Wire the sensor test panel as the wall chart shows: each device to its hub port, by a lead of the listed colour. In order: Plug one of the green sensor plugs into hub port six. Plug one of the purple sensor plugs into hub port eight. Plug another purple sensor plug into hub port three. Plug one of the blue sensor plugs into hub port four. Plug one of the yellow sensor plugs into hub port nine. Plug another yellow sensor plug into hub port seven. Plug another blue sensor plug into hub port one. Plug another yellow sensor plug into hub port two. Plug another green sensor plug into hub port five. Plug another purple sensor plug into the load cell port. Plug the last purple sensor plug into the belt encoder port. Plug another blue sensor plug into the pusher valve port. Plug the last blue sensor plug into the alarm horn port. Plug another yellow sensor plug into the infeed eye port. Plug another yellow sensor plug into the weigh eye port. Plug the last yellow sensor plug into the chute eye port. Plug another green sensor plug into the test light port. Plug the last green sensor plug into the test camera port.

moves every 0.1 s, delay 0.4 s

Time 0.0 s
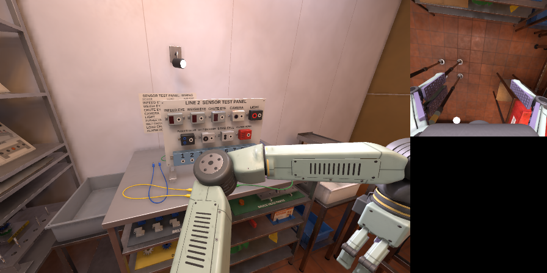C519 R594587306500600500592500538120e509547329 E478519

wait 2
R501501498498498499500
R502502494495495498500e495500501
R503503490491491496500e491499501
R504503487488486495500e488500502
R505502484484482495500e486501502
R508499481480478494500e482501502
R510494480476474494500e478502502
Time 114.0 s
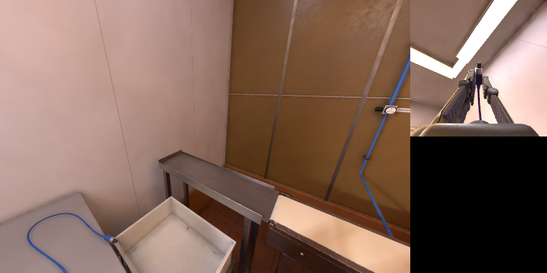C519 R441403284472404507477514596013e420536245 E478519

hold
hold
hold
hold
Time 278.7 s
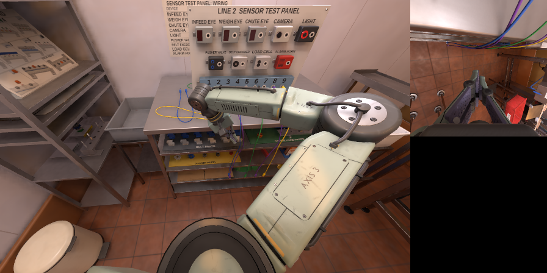C545 R534607362557582504582442506000e570541305 E510545

hold
hold
hold
hold
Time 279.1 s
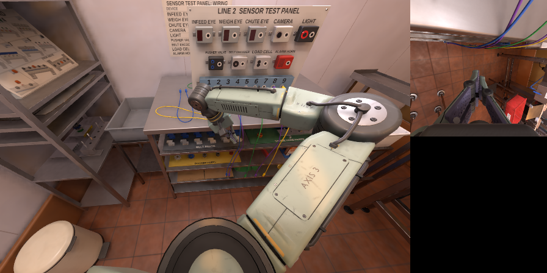C545 R534607362557582504582442506000e570541305 E510545

hold
hold
hold
hold
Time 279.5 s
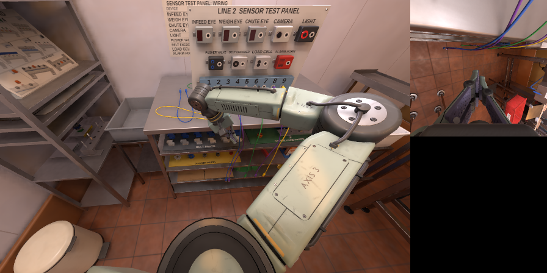C545 R534607362557582504582442506000e570541305 E510545

hold
hold
hold
hold
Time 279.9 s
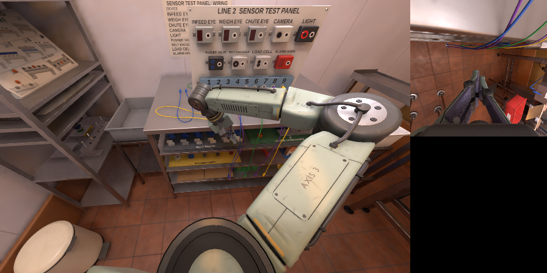C545 R534607362557582504582442506000e570541305 E510545

hold
hold
hold
hold
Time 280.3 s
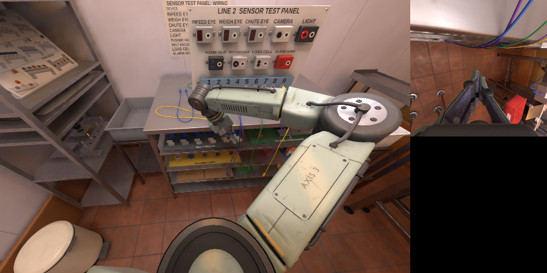C545 R534607362557582504582442506000e570541305 E510545

hold
hold
hold
hold
